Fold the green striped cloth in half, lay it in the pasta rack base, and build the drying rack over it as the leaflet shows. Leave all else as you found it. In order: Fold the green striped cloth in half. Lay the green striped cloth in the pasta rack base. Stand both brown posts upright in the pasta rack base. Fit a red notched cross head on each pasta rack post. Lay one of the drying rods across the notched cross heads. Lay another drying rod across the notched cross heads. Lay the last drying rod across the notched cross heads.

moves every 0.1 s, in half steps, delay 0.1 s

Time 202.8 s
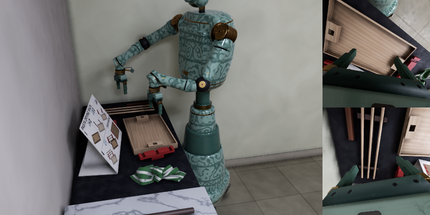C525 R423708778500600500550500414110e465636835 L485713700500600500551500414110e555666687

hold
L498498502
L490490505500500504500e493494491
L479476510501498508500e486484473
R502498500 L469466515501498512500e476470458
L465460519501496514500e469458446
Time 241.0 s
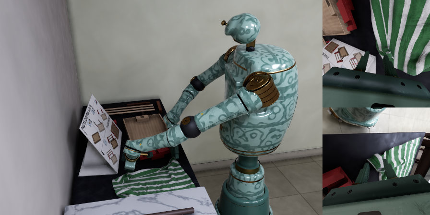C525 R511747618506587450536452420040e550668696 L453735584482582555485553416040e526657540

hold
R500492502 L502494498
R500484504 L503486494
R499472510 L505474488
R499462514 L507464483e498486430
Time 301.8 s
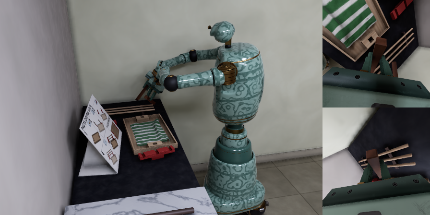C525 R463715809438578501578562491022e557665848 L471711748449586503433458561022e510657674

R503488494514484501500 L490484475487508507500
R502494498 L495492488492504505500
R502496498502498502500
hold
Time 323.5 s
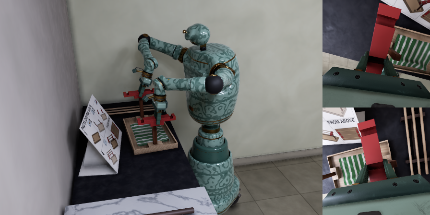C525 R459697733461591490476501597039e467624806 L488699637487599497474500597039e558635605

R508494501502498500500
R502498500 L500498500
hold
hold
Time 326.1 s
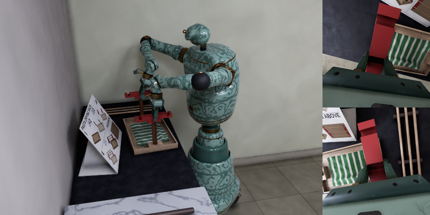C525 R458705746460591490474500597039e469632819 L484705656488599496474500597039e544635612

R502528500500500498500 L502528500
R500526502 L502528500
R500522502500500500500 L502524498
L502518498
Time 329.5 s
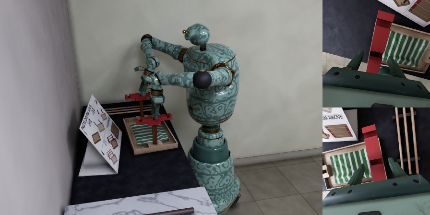C525 R460698747461591489474500597068e471629821 L484698656487599497474500597068e545632611

R506474501 L502472502
hold
L500498500
R502500500
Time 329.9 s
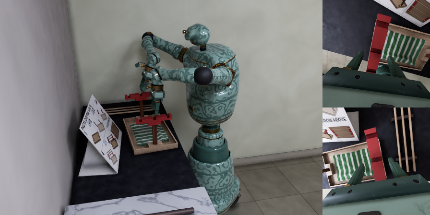C525 R461694747461591489474500597068e473625822 L485693656488599497474500597068e547627612

hold
R497500506500500500463
R486500519502500498500
R469504537503500494500 L500500500
R450510554505498490500
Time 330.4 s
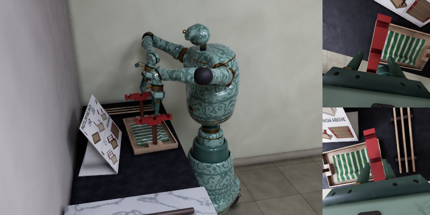C525 R460694749462592490474500597031e474626824 L485693656488599497474500597068e547627612

R443530563507500487500 L498500500
R447556559507502489500e511540531
R452580548507504489500e501534516 L498500498
R455594542507506489500e492538503
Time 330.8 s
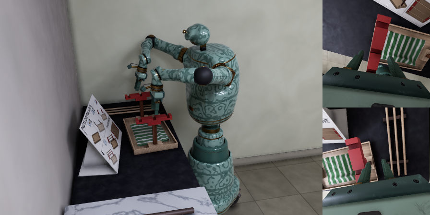C525 R449700761469595494474498597031e477634834 L485693656488599497474500597068e547627612

R457598540507508491500 L498500498
R457600540507508491500
R459596540505508492500
R463594537505506492500 L500498500
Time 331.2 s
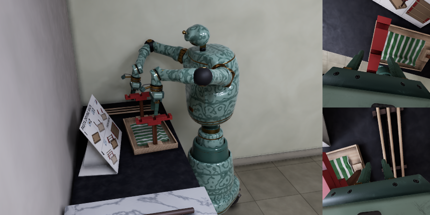C525 R440720769477597500478495598031e475642833 L484693655488599497474500597068e546628612

R468580529505506494500
R478556520 L498500498
R487530511502502500500
R496510504
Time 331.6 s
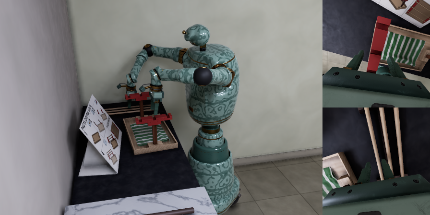C525 R433738776482598504482492598031e472650830 L483693655488599497474500597068e546628612

hold
hold
R498506500
R496514500
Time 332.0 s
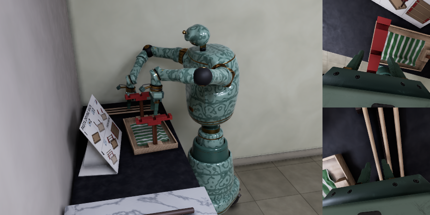C525 R432739776482598505482492598031e472650830 L484693655488599497474500597068e546628612

R496526500
R494536500498500500500
R492540503
R494538502e497526490
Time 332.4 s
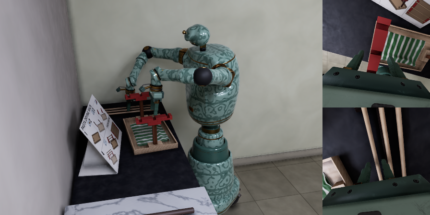C525 R431744777482598505482492598031e471652828 L484693655488599497474500597068e546628612

R496528502e499522492
R498518500e500514494
R498510500500500500500
hold
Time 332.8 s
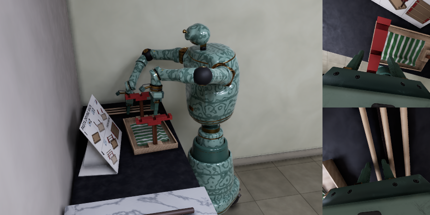C525 R430750777482598504482493598031e471656826 L484693655488599497474500597068e546627612

hold
R502498500500500500469
hold
hold
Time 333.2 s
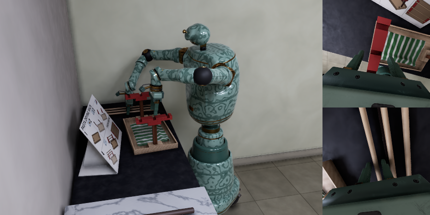C525 R430751777482598504482493598012e471657826 L484693655488599497474500597068e546627612

hold
hold
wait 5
R502484500
R502468500
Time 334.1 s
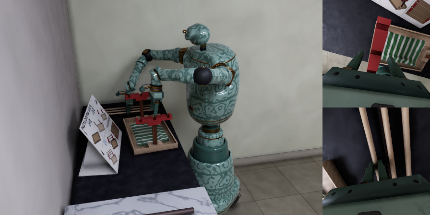C525 R430751777482598504482492598012e471657826 L484693655488599497474500597068e546627612

R504440500
R506418498500498500500
R511402491500488500500
R517398483500476500500
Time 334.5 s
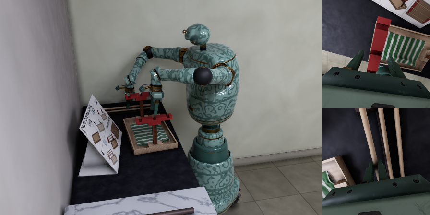C525 R431734776482598503479493598012e473650831 L484693655488599497474500597068e546627612

R524396470500462498500
R531396461502452498500
R533396459502446498500e506458503
R533396457500446500500e504458498
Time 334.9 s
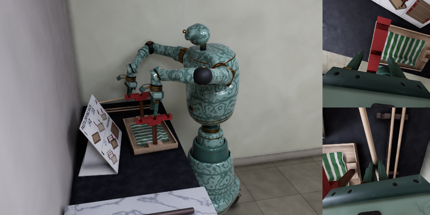C525 R436716770482598499454492588012e475644834 L484693655488599497474500597068e546628612

R532398455500446500500e506460496
R532404451500444502500
R529426435500444506500
R525452418499446510500
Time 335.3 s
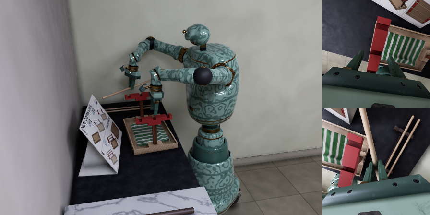C525 R443694758482598491420491560012e475635831 L484693655488599497474500597068e546628612

R518478400499450514500
R515492388499450518500
R514500384500450520500e465492415
R514502384500450520500e468494410
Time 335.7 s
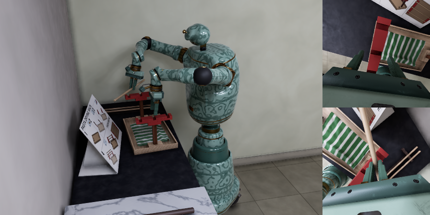C525 R446691736475596484406480527012e468632816 L483693655488599497474500597068e546628612

R514502382502452522500
R514502382502452524500
R515502386502454524500
R513500397504458524500
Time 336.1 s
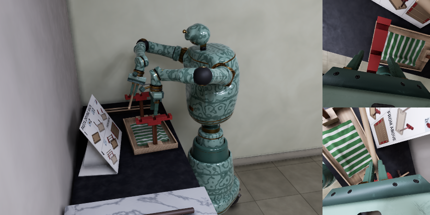C525 R448692714468592478406467497012e464632801 L483693655488599497474500597068e546627612

R509500421503468518500
R506500449501478512500
R502500478
hold
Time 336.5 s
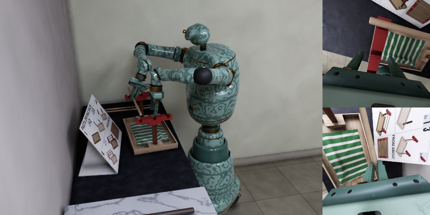C525 R450692700463589473413457477012e462634786 L484693655488599497474500597068e546627612

R502498500
hold
R500500500
R498508500
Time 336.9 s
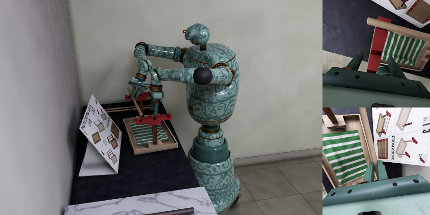C525 R450692699463589473413456477012e462634786 L484693655488599497474500597068e546627612

R498518498
R498530496498498500500
R498538496
R498538498
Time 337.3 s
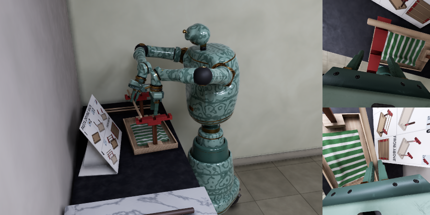C525 R449697699463589472413456477012e462637785 L484693655488599497474500597068e546627612

R500530498
R502522500
R502518500
R500510502
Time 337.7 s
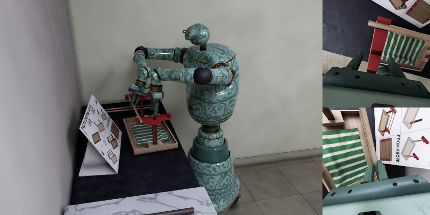C525 R449703698463589472413456477012e461641784 L484693655488599497474500597068e546627612

R500504500
hold
hold
hold
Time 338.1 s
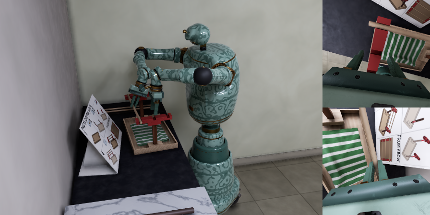C525 R449704698463588472413456477012e461642784 L484693655488599497474500597068e546627612

R502500500500500500521
hold
hold
R500500502
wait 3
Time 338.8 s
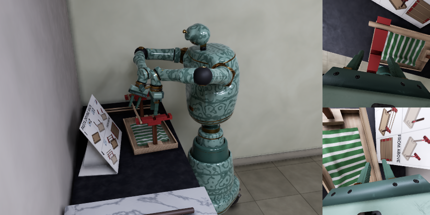C525 R449704699463588472413456477033e461643785 L484693655488599497474500597068e546628612

hold
hold
hold
R502492502
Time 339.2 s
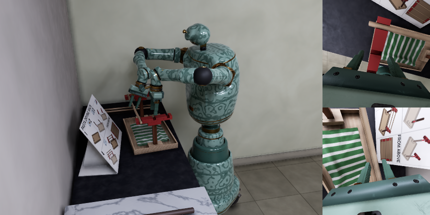C525 R449704699463588472413456477033e461643785 L484693655488599497474500597068e546627612

R506482503
R508464505
R513446509
R515444511e507456509
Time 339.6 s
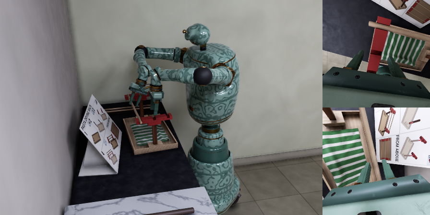C525 R450699699463588472413456477033e461640785 L484693655488599497474500597068e546627612

R513458509
R506476505
hold
R500496500
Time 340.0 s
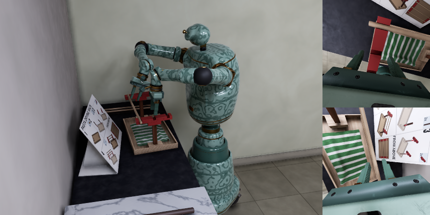C525 R452692701463588472413456477033e463633787 L484693655488599497474500597068e546628612

hold
hold
R497500514500506498497
R493500533500514494497 L502496500
R487500561501526486500 L502492500500500502500
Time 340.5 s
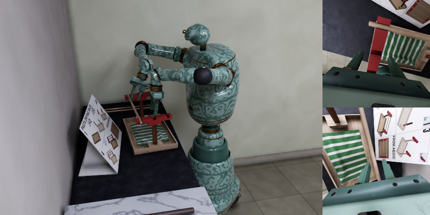C525 R452692703463589473412457479030e463633790 L484693655488599497474500597068e546628612

R481500584500536480500 L500488500
R478500600500544478500 L500486500498500502500
R475500608502548478500 L500486500
R475500610502550480500 L502486500498500502500
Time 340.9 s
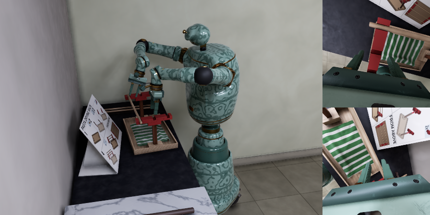C525 R448692718469593480405468500030e464632800 L484691655486599497474500597068e547627612

R475500610504550482500 L502488500
R477504608506550481500e524492566 L502488500
R477510604506550481500e523496558 L502488500500500502500
R480530596507550485500e518508547 L502490498
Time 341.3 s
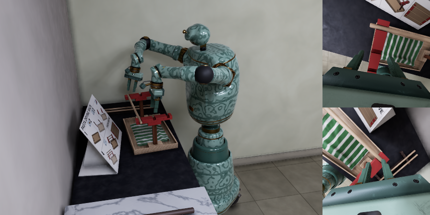C525 R443692740477597492408481534030e468631816 L484689655485599496474500597068e548626612

R485550588509552487500e513514537
R486572577509552487500 L500496500
R488582569511550489500
R490588567511550491500 L500496500
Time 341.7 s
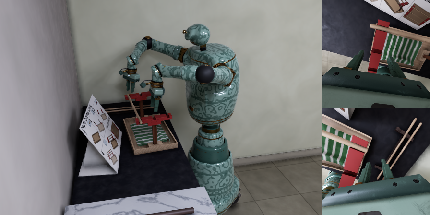C525 R440702759487599503425488565030e471634824 L484688654485599496474500597068e549625612

R491586565511550493500 L502496500
R491586565514550495500
R491586565516548495500
R491582563514546497500 L500498500
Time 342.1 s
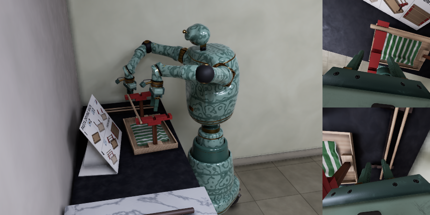C525 R438723775498599516456484588030e470643825 L484687654485599496474500597068e549625612

R493576557514542499500 L500496500
R494556543510532499500e496534494 L502496500498500502500
R496534526506520500500 L502498500
R499514512
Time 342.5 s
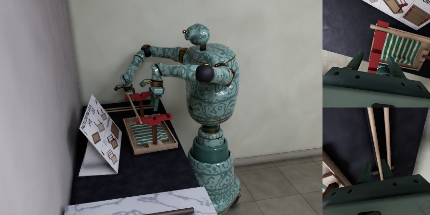C525 R436736784505597524479478595030e469649824 L484686654484599496474500597068e549624612

hold
hold
R502506502500500500500
R500514504
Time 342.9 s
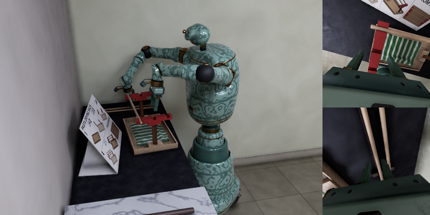C525 R436738786506597524483477596030e469650824 L484687654484599495474500597068e549624612

R501526508
R501536510
R503540512
R503536510
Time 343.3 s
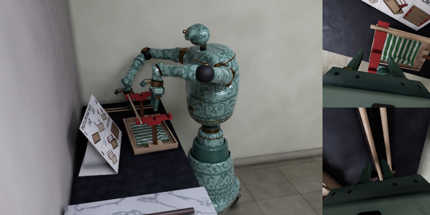C525 R436745788506597525483477596030e469653824 L484687654484599495474500597068e549624612

R503528508
R502520506
R502510502
hold
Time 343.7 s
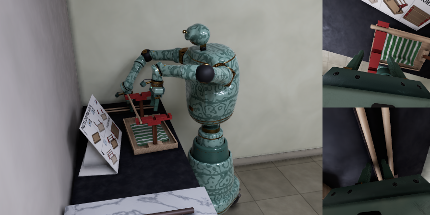C525 R436751789506597525483477596030e469656823 L484687654484599495474500597068e549624612

hold
R500498502500500500470
hold
hold
hold
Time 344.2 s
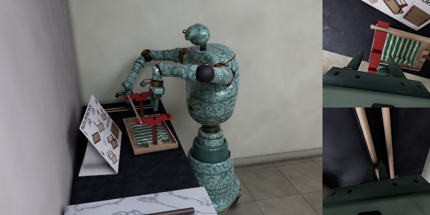C525 R436751789506597524483477596012e469657824 L484687654484599495474500597068e549624612

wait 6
R502486498
R500468498
R500442496
R499420492500498500500
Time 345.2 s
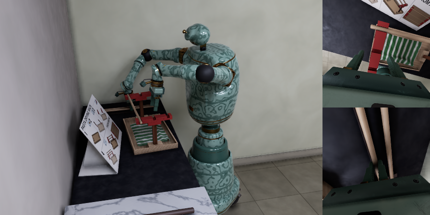C525 R436748789506597524483477596012e469655824 L484687654484599495474500597068e549624612

R505406484500490502500e507452513 L502496500
R508402473500482502500e507450509 L502494498
R515400463500468502500e504452502 L502490496502500502500
R518402454500458504500 L502488496502500504500
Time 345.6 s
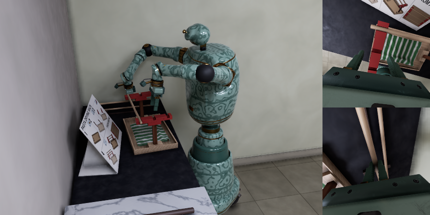C525 R437727785502597524474477594012e472644828 L484686654484599495474500597068e550624612

R522404448500454506500 L502486496500500506500
R522404446500452506500 L502486496
R521404444500452504500 L502488496500500504500
R523408442502452504500 L502488496502500504500
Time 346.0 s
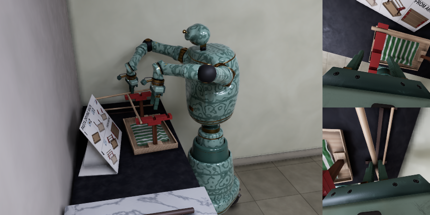C525 R441709775491597523449475582012e472637827 L484683653481598496474499597068e551624611

R529428433502450504500 L502488496502500504500
R534450423502448504500 L502490498
R541474410502448504500e481476441 L502492498500500502500
R544490400500446504500e478484428
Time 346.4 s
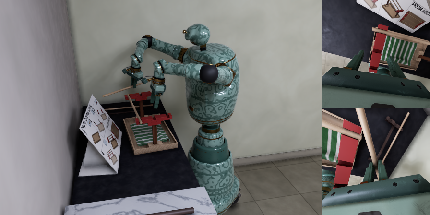C525 R447694761480596520423472558012e471629820 L484681653479598497474497597068e553624610

R548498396500446502500e478492424 L502494498500500502500
R548500396502446502500e481494413 L502494500500500502500
R548500396502446506500 L502494500
R548500396502446506500 L502496500500500502500
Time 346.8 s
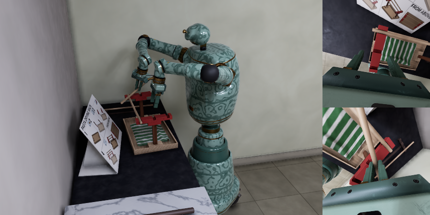C525 R456693740471595512408469523012e466626804 L484680652477597497474497597068e554624610

R546500400504448506500 L502496498
R542500406504452506500 L502494498
R532500429502464506500
R518498456500476504500 L500496500500500502500
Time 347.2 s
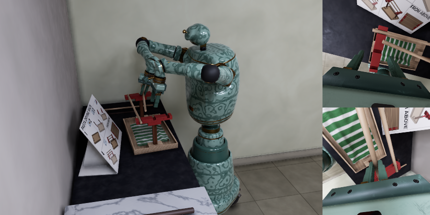C525 R465693719464593504407465486012e464627784 L484679652477597497474496597068e555623609

R508500479500488502500 L500498502
hold
hold
hold
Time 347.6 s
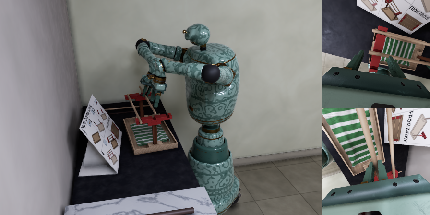C525 R467693713462592501410463476012e465628779 L484679652476597498474496597068e555624609

hold
hold
R500498502
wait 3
R498506502
R496516502
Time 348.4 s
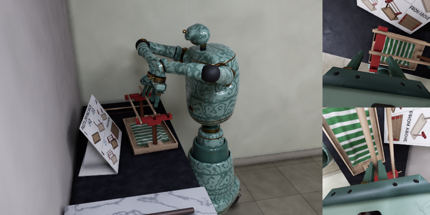C525 R467693713462592501410463476012e465628779 L484679652476597498474496597068e555624609

R494528504
R494534504
R498532502
R500528502
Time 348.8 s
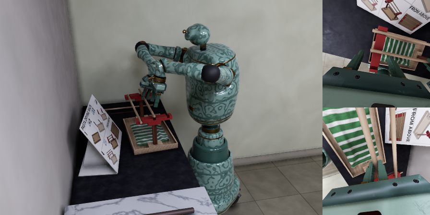C525 R466699714462593501410463476012e463632780 L484679652476597498474496597068e555624609

R500522500
R502516500
R500510500
R500504502500500500500
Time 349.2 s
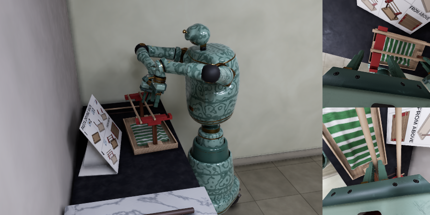C525 R466703713462593500410463476012e463635779 L484679652476597498474496597068e555624609

hold
hold
hold
R502498500500500500521
hold
